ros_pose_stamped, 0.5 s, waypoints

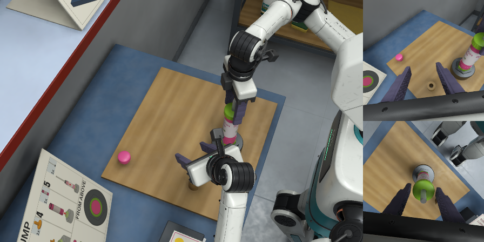R 409 -61 230, 0 0 -100, -58 82 0, 63. L 470 109 227, 54 -45 -71, -64 -77 0, 64. Base. Camera 302 650 1239, 19 -52 -84, -93 -36 1
right_pose: {position: {x: 0.4090, y: -0.0606, z: 0.2303}, orientation: {x: 0.302, y: -0.953, z: -0.002, w: 0.002}}
right_gripper: {position: 0.0627}
left_pose: {position: {x: 0.4703, y: 0.1088, z: 0.2271}, orientation: {x: 0.868, y: -0.316, z: 0.359, w: 0.131}}
left_gripper: {position: 0.0638}
base: {forward: 0.0000, left: 0.0000, turn_left: 0.000}

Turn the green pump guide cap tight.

right_pose: {position: {x: 0.4089, y: -0.0605, z: 0.2303}, orientation: {x: 0.302, y: -0.953, z: 0.002, w: 0.002}}
right_gripper: {position: 0.0487}
left_pose: {position: {x: 0.4706, y: 0.1090, z: 0.2270}, orientation: {x: 0.868, y: -0.316, z: 0.359, w: 0.131}}
base: {forward: -0.0002, left: 0.0000, turn_left: 0.000}
